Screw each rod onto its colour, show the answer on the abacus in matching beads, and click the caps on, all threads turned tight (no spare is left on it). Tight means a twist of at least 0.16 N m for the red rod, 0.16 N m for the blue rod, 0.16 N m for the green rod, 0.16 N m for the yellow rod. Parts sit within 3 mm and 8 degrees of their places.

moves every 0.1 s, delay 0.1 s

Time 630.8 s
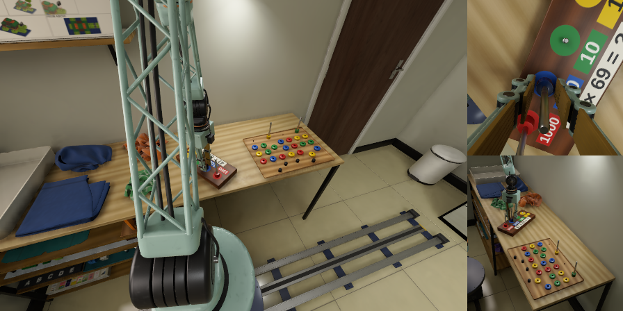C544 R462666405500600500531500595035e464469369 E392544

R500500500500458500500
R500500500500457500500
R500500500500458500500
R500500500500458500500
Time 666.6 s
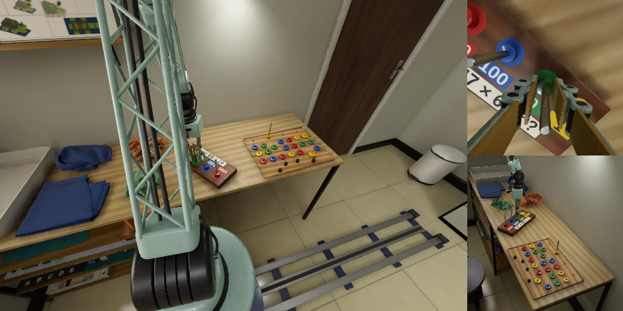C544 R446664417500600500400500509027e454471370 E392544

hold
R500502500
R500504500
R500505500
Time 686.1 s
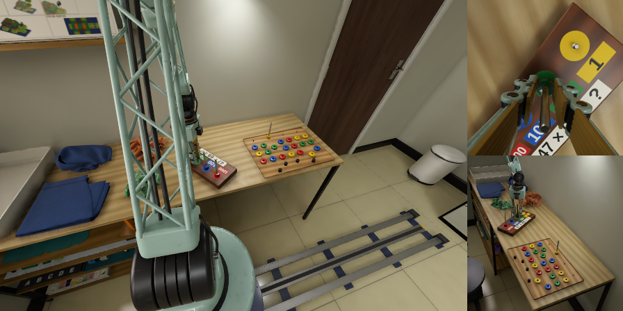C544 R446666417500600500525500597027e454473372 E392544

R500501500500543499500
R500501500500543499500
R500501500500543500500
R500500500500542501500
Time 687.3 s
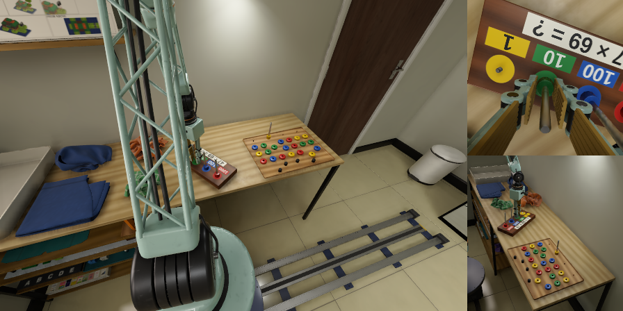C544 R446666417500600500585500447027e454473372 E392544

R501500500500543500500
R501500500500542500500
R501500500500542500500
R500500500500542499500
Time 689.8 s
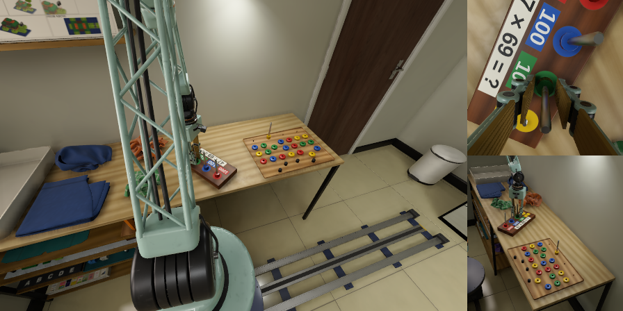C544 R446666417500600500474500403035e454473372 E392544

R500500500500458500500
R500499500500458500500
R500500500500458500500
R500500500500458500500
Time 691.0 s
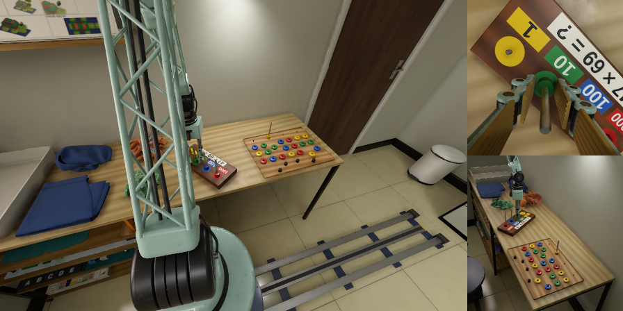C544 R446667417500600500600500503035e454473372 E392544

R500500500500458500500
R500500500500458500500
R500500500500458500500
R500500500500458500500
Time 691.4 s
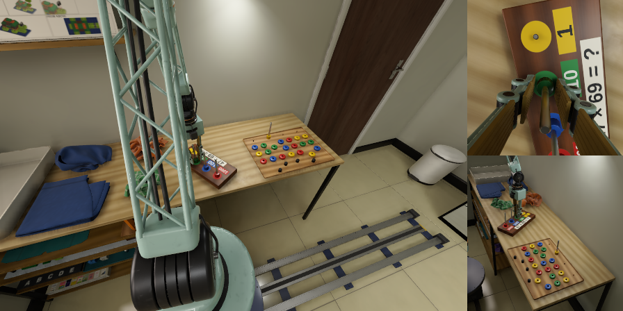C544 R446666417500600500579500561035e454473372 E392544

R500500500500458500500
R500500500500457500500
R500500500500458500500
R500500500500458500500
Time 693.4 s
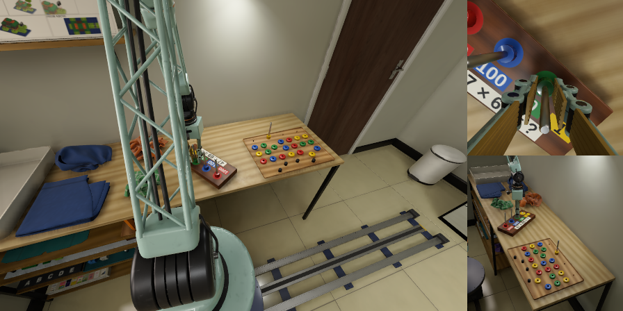C544 R446667417500600500400500509026e454473372 E392544

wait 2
R500500500500518500500
R500500500500535500500
R500500500500542500500
R500500500500542500500
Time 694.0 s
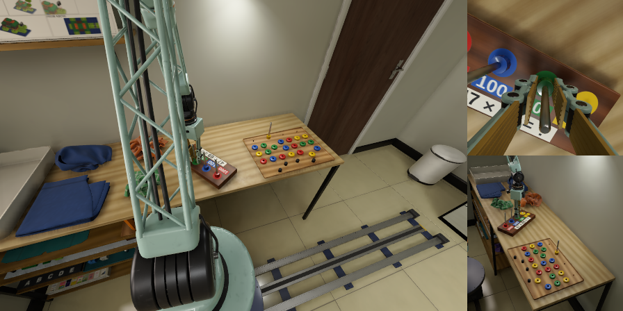C544 R446667417500600500408500540026e454473372 E392544

R500500500500542500500
R500500500500543500500
R500500500500543500500
R500500500500543500500
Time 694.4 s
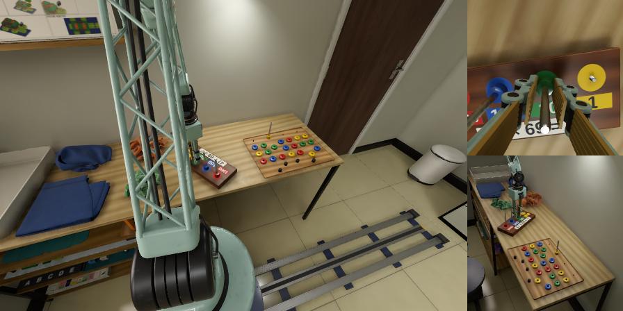C544 R446667417500600500450500586026e454473373 E392544

R500500500500542500500
R500500500500542500500
R500500500500543500500
R500500500500543500500
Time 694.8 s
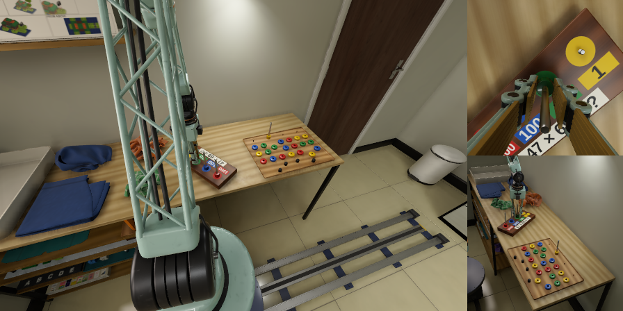C544 R446667417500600500509500600026e454473373 E392544

R500500500500542500500
R500500500500542500500
R500500500500542500500
R500500500500543500500
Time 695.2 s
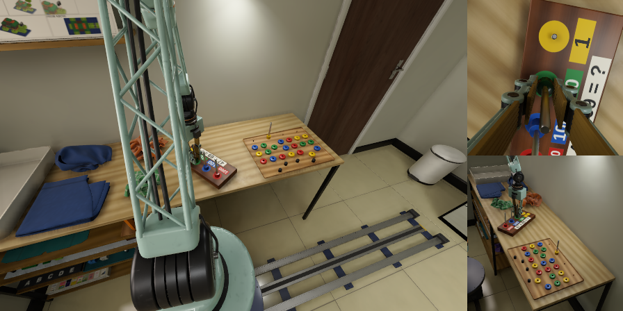C544 R446667417500600500566500575026e454473373 E392544

R500500500500542500500
R500500500500543500500
R500500500500542500500
R500500500500543500500
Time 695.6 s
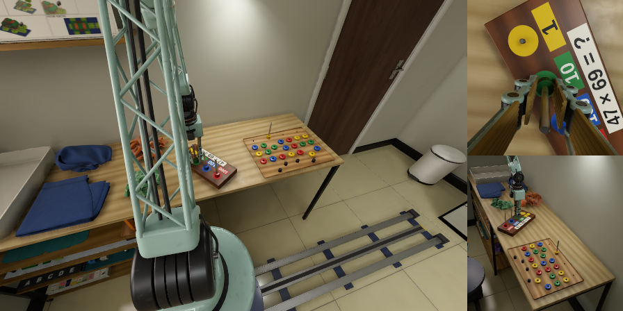C544 R446667417500600500598500522026e454473373 E392544

R500500500500542500500
R500500500500543500500
R500500500500542500500
R500500500500542500500
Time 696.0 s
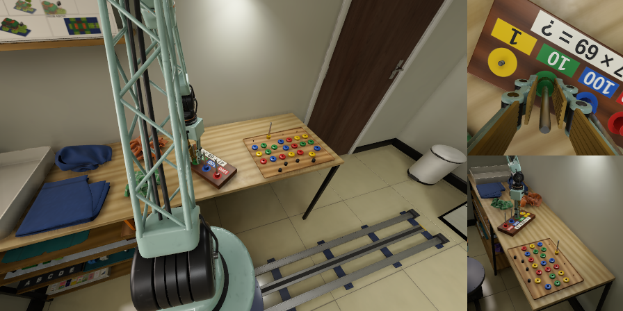C544 R446667417500600500592500461026e454473373 E392544

R500500500500542500500
R500500500500543500500
R500500500500543500500
R500500500500542500500
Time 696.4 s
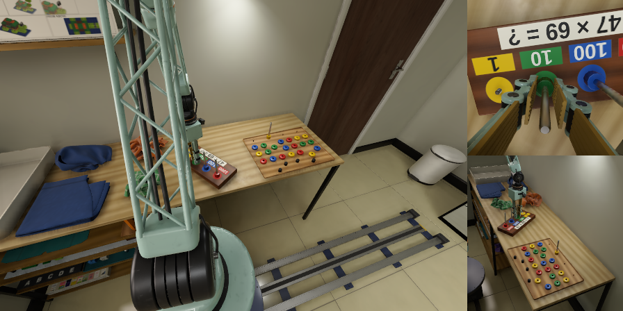C544 R446667417500600500551500414026e454473373 E392544

R500500500500542500500
R500500500500543500500
R500500500500543500500
R500500500500542500500
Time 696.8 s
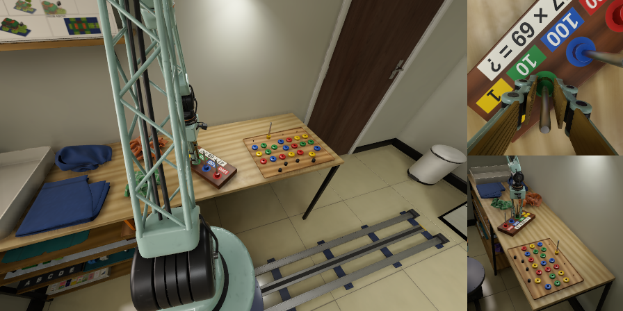C544 R446667417500600500491500400026e454473373 E392544

R500500500500542500500
R500500500500543500500
R500500500500542500500
R500500500500542500500
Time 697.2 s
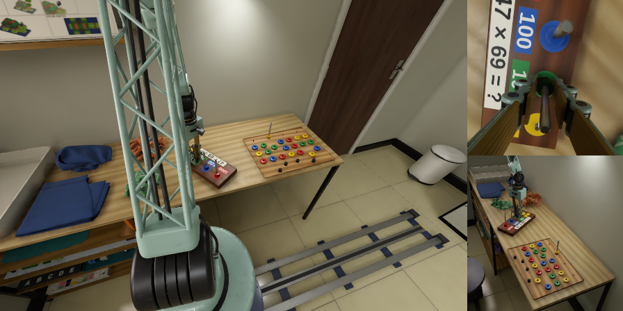C544 R446667417500600500435500424026e454473373 E392544

R500500500500537500510
R500500500500522500508
hold
hold
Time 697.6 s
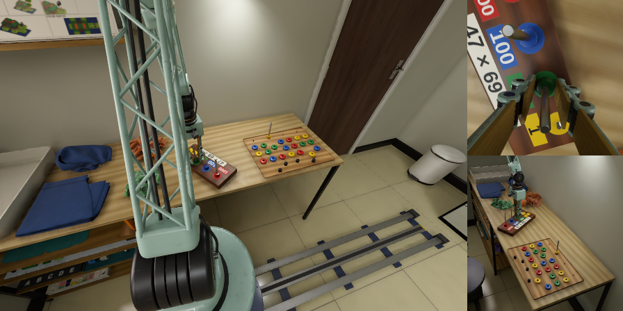C544 R446667417500600500409500458036e454473373 E392544

hold
hold
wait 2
R500500500500483500500
R500500500500466500500
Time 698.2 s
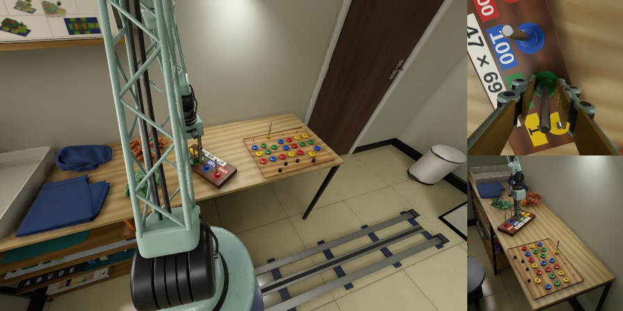C544 R446667417500600500409500458035e454473373 E392544

R500500500500459500500
R500500500500458500500
R500500500500458500500
R500500500500458500500
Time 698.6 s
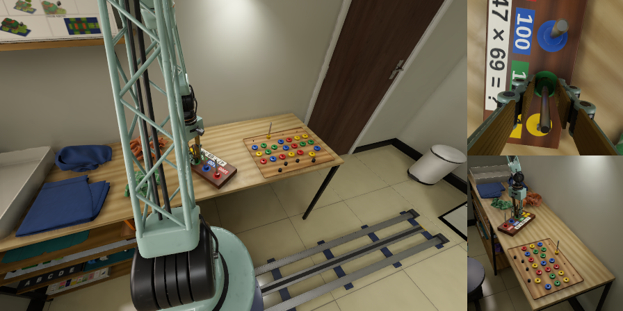C544 R446667417500600500444500417034e454473373 E392544

R500500500500459500500
R500500500500459500500
R500500500500459500500
R500500500500459500500
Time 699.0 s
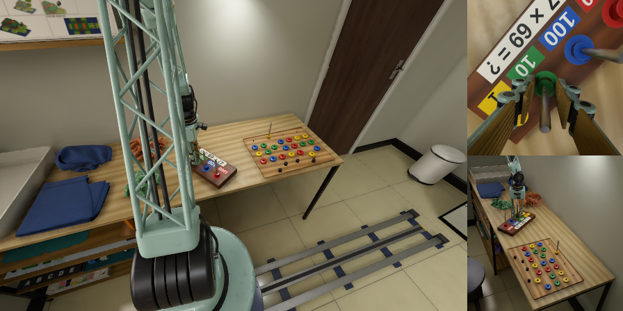C544 R446667417500600500502500400034e454473373 E392544

R500500500499459500500
R501500500499459500500
R500501500500459500500
R500500500500459500500
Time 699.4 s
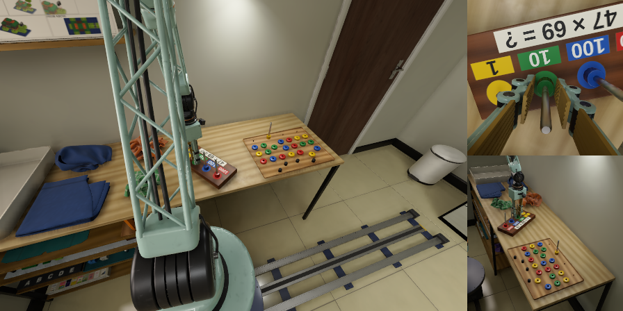C544 R446667417500600500559500419034e454473373 E392544

R500500500500458500500
R500500500500458500500
R500500500500459500500
R500500500500460500500
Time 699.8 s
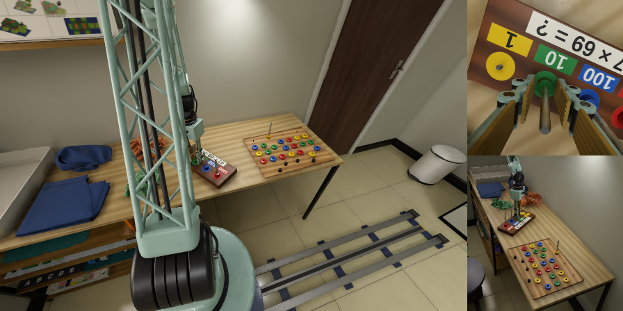C544 R446667417500600500595500467034e454473373 E392544

R500500500500466500500
R500500500500473500465
R500500500500481500500
R500500500500489500500
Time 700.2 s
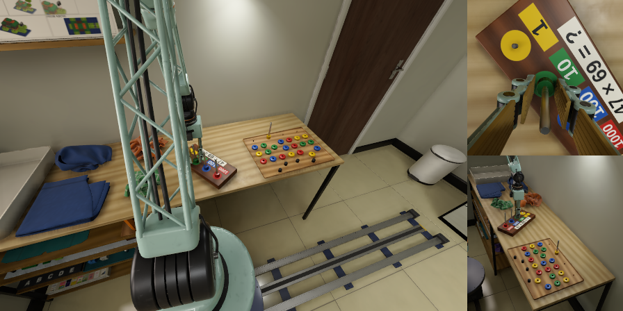C544 R446667417500600500598500517033e454473373 E392544

R500500500500495500500
hold
hold
hold
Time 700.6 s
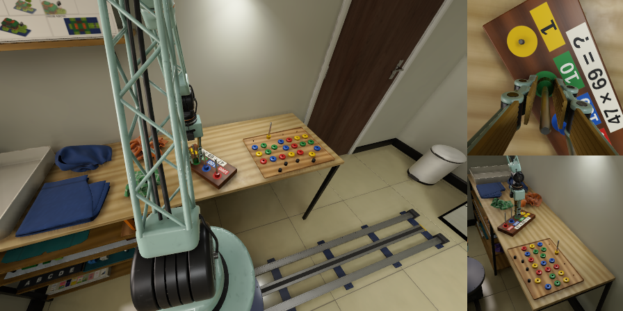C544 R446667417500600500596500528027e454473373 E392544

hold
R500500500500517500500
R500500500500534500500
R500500500500542500500
R500500500500541500500
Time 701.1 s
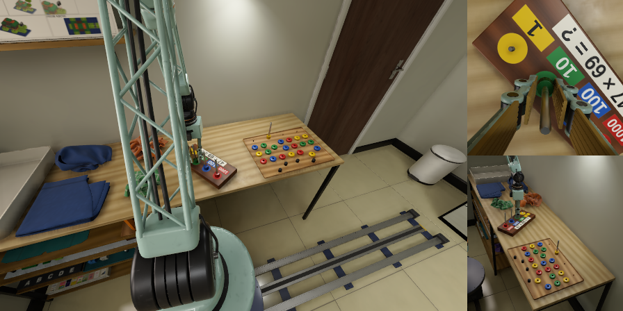C544 R446667417500600500600500496027e454473373 E392544

R500500500500541500500
R500500500500541500500
R500500500500541500500
R500500500500541500500
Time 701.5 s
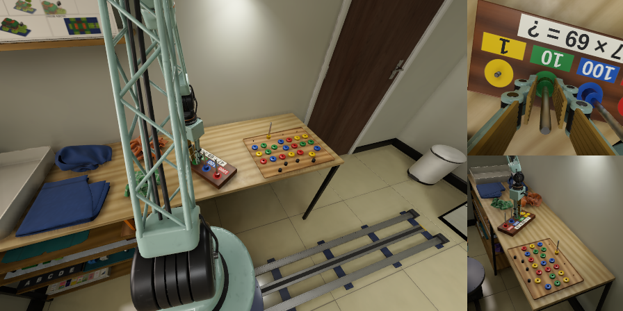C544 R446667417500600500580500440027e454473373 E392544

R500500500500542500500
R500500500500542500500
R500500500500541500500
R500500500500541500500
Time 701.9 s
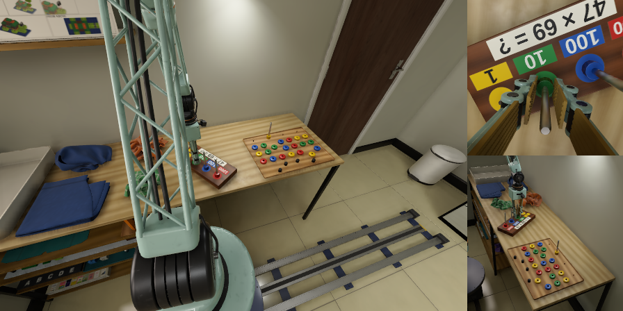C544 R446667417500600500531500405027e454473373 E392544

R500500500500541500500
R500500500500541500500
R500500500500541500500
R500500500500541500500
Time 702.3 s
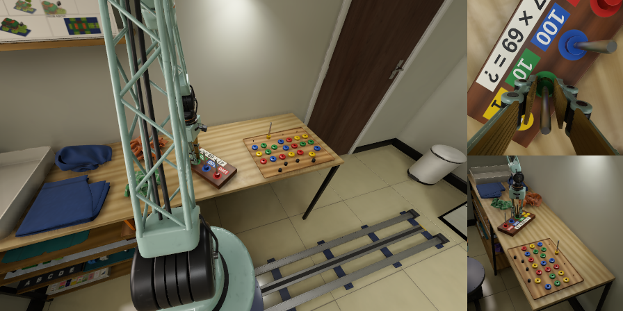C544 R446667417500600500471500404027e454473373 E392544

R500500500500542500500
R500500500500539500500
R500500500500531500500
R500500500500524500500
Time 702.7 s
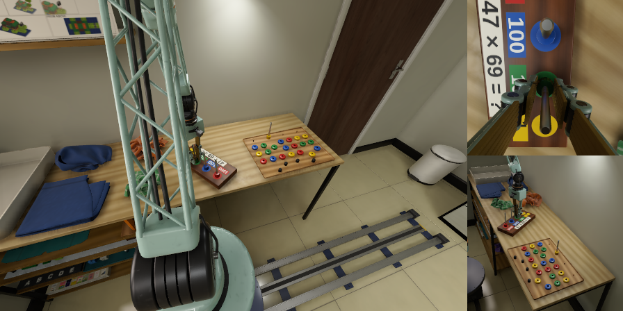C544 R446667417500600500424500435026e454473373 E392544

R500500500500518500500
R500500500500513500500
R500500500500509500500
R500500500500506500500
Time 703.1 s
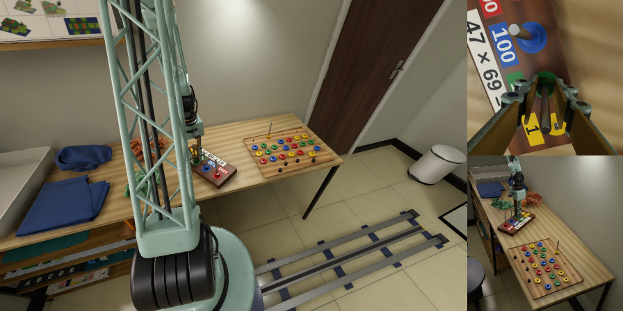C544 R446667417500600500411500454027e454473373 E392544

hold
hold
R500500500500500500510
R500500500500500500509
hold
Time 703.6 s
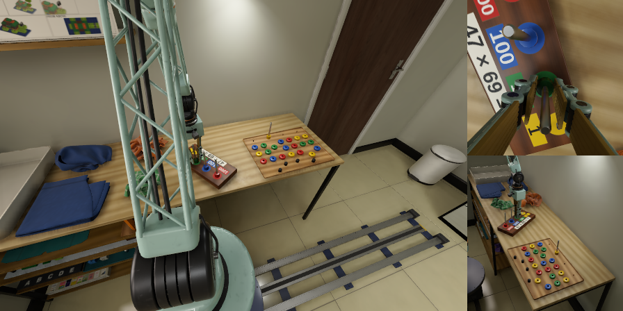C544 R446667417500600500410500457027e454473373 E392544

hold
hold
hold
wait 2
R500494500
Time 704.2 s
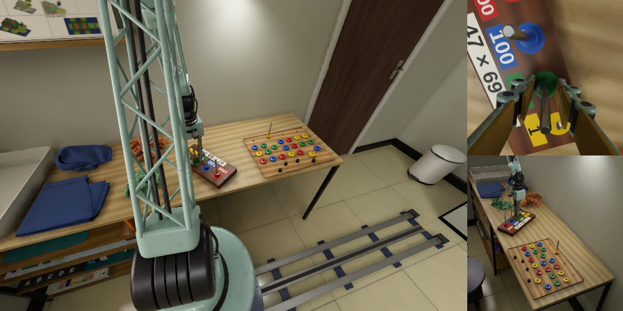C544 R446667417500600500410500457036e454473373 E392544

R500486500500499500510
R500473500500495500500
R500462500500490500500
R500451500500484499500
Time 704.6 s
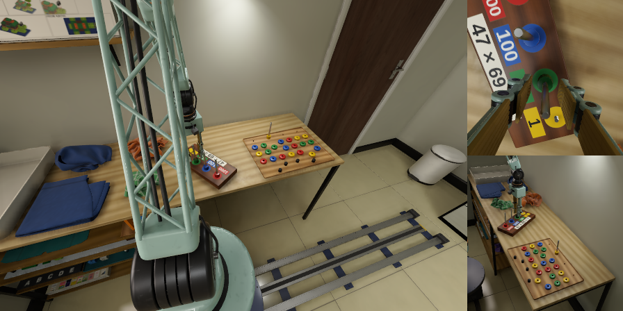C544 R446659417500600500412500453046e455469368 E392544

R500446501499479499500
R500450501499475500500
R502458501499472500500
R510468506499470500500
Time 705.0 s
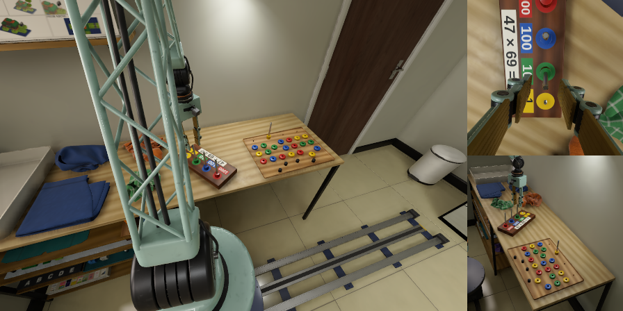C544 R446638417500600501431500428046e458458350 E392544

R521475512499470500500
R536483521499471500500
R546488526499470500500
R552493531500470499500
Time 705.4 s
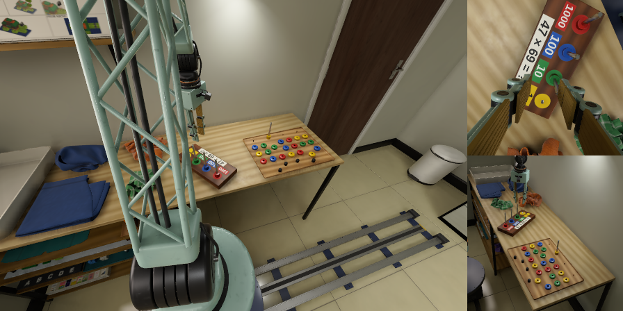C544 R457628423499600500468500405046e463455344 E392544

R555495531500471499500
R555497531501471498500
R555500531501471498500
R554501531501471498500
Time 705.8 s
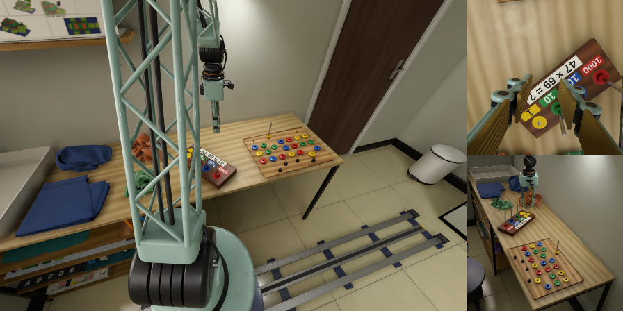C544 R479626436498600499511499401046e474458351 E392544

R555503531501470498500
R555504532501470498500
R555504531501470498500
R555506531501471498500
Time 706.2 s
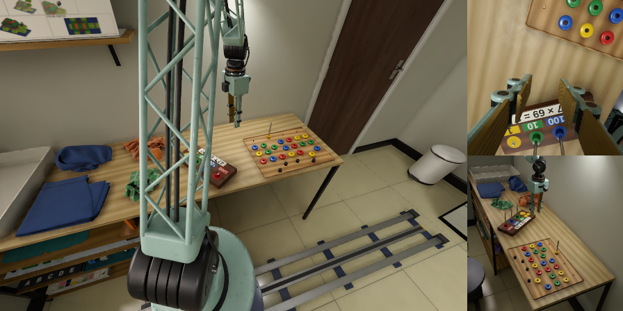C544 R502626449498600499552500415046e485464360 E392544

R555507531502471498500
R555508531502471498500
R555509531502470498500
R555511531502470498500
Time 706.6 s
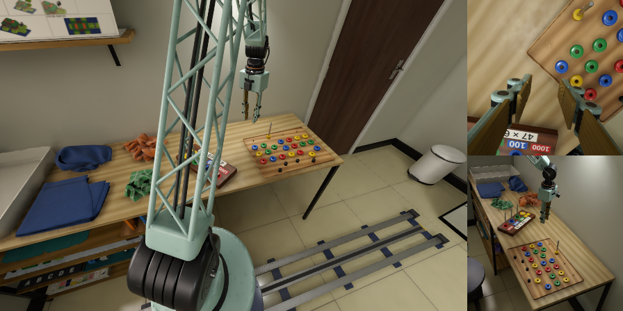C544 R525629461499600499583501444046e497473370 E392544

R554513531502471498500
R551515529501471498500
R547517526501472499500
R538518522502475499500
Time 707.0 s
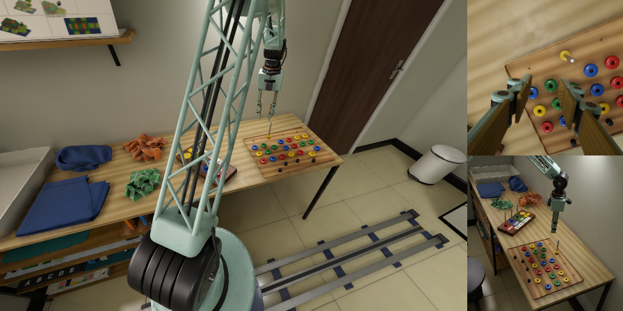C544 R546634473499600498599501485046e510484380 E392544

R529517517502480498500
R517514511502486498500
R510511506502491498500
R505506502
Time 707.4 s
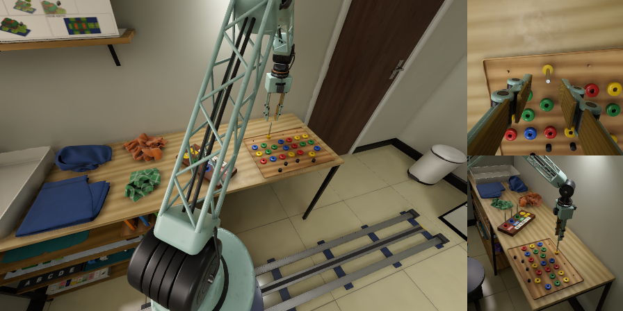C544 R557640479499600498599502511046e518494387 E392544

hold
hold
hold
R499506500
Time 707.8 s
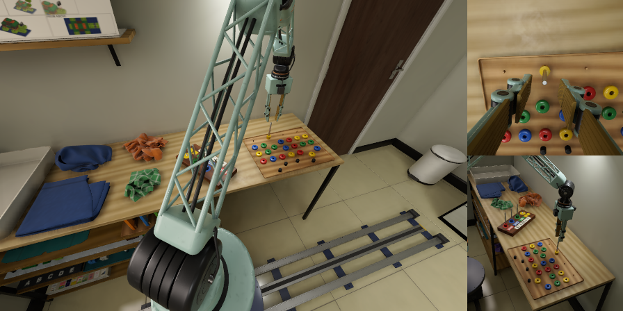C544 R558641480500600500599500513046e519494387 E392544

R500513500
R500524501
R500533500
R500541500
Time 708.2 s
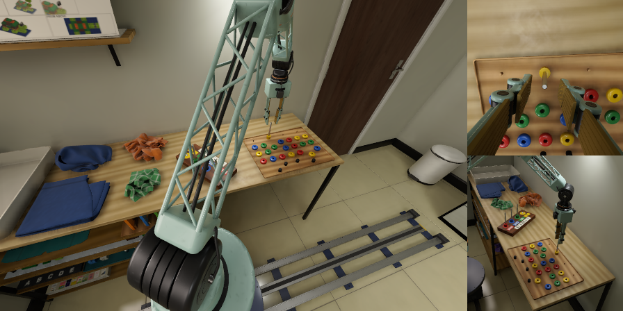C544 R558648480500600500599500513046e519497389 E392544

R500544499
R500541500
R500536500
R500528500
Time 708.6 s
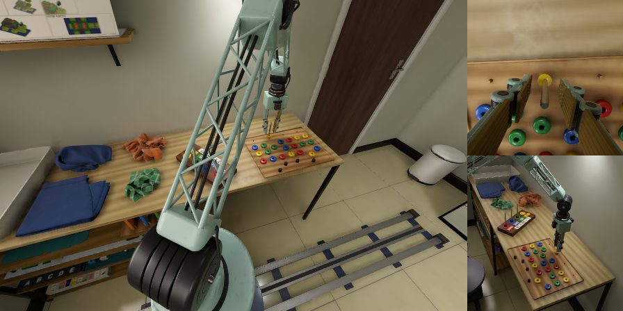C544 R558665480500600499599500513046e522505396 E392544

R500522500
R500514499
R500509500
R500504500
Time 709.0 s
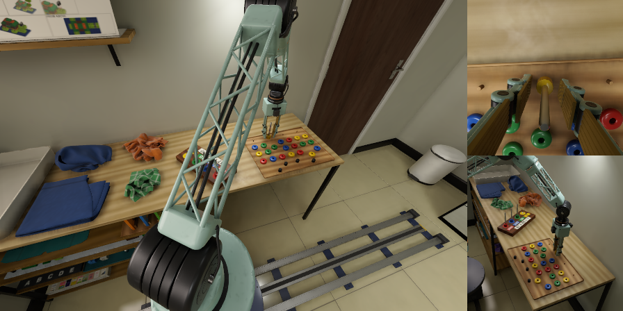C544 R558674480500600500599500513046e523510399 E392544

hold
hold
R500499500500500500460
R500500500500500500460
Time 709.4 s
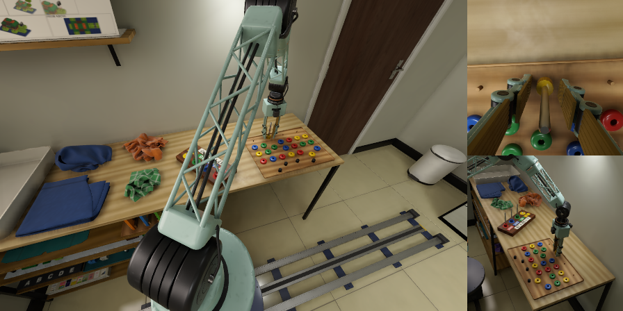C544 R558674480500600500599500513046e523511399 E392544

R500500500500500500460
R500500500500500500463
hold
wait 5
R500494500
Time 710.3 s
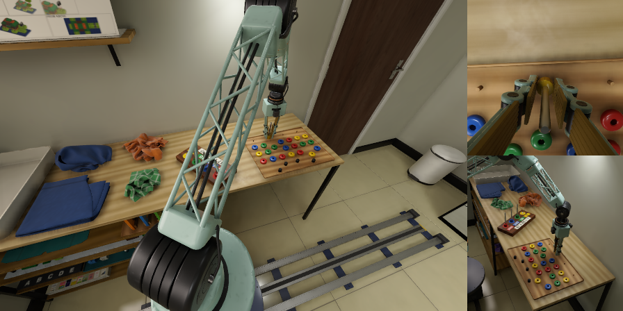C544 R558674480500600500599500513027e523511399 E392544

R499487500500499500500
R494479498500495500500
R487476495500490500500
R473475489499482500500
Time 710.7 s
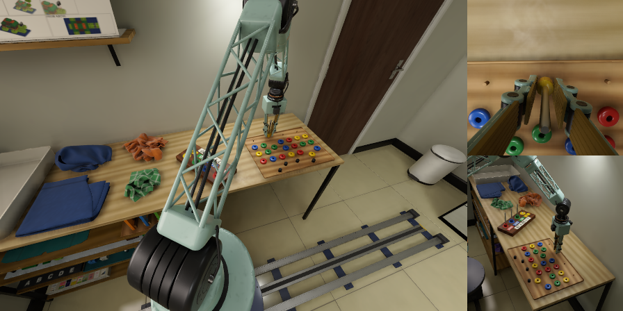C544 R556668479500600500598500518027e522507397 E392544

R459478483499474500500
R449482480499468500500
R445484478499465500500
R443488478498464501500
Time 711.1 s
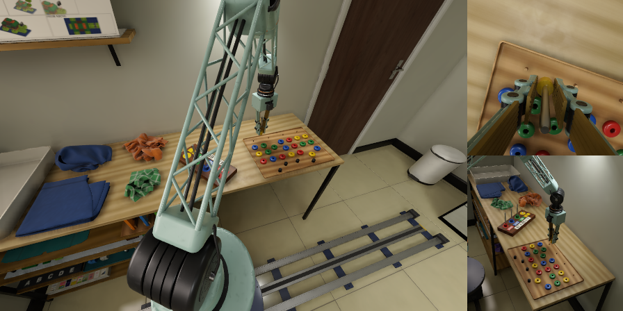C544 R539660472501600501584498555027e512495391 E392544

R443490477498463501500
R443492478498463502500
R443492477498463502500
R442494478498464502500
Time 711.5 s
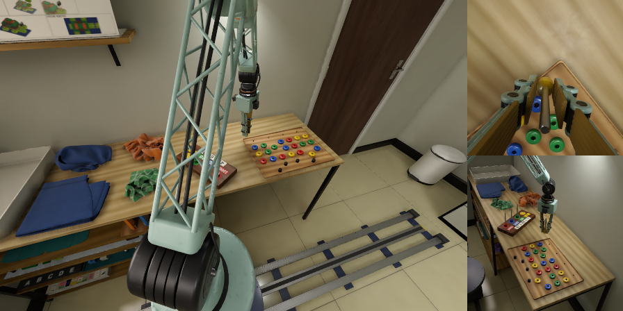C544 R515655463501600501544498590027e497485385 E392544

R442495477498464501500
R443496478498463501500
R442497477498463502500
R442498478499464502500
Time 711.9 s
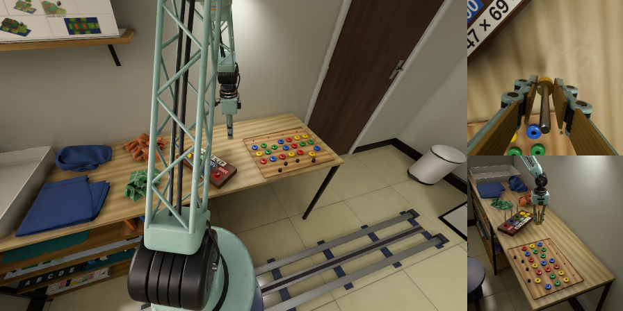C544 R491653453502600501491500600027e483478379 E392544

R442498478499464502500
R442500477499463502500
R442501477498463502500
R442503477498464502500
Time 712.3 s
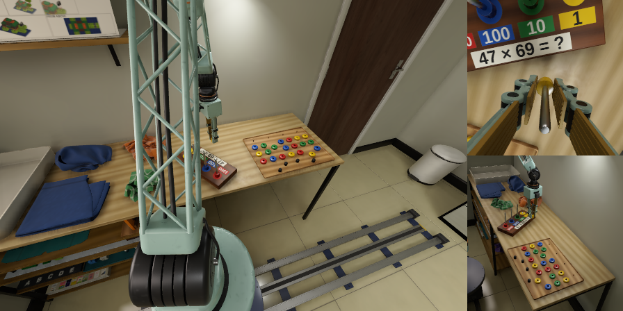C544 R466653444502600501441500581027e469473374 E392544

R443505478498464502500
R446507479499463502500
R449509481499464502500
R458511484499467502500
